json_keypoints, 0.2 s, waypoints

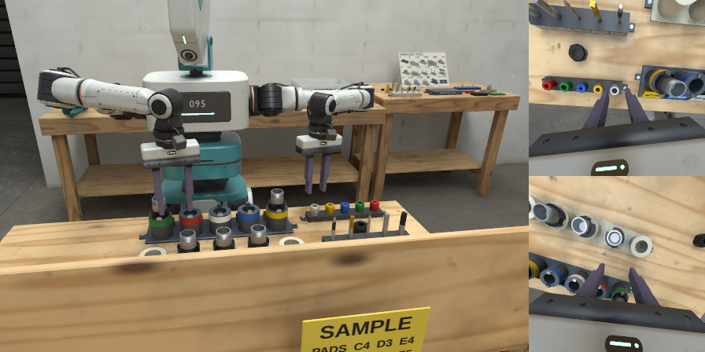R 468 -60 162, -1 0 -100, 19 -98 0, 57. L 301 346 114, 0 -1 -100, 23 -97 1, 38. Base. Camera 1347 31 611, -91 14 -39, 14 99 1
{"right": {"points": [469.1, -59.6, 281.5, 460.7, -21.9, 161.5, 475.5, -97.8, 161.6]}, "left": {"points": [301.0, 346.6, 234.4, 307.7, 317.6, 114.7, 294.1, 373.9, 114.2]}, "base": [0.0, 0.0, 0.000]}

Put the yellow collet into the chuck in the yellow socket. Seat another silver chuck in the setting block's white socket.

{"right": {"points": [511.0, -41.4, 275.5, 507.6, -3.3, 155.4, 514.4, -80.3, 155.7]}, "left": {"points": [291.8, 381.2, 209.4, 301.3, 353.9, 89.4, 282.5, 408.7, 89.5]}}
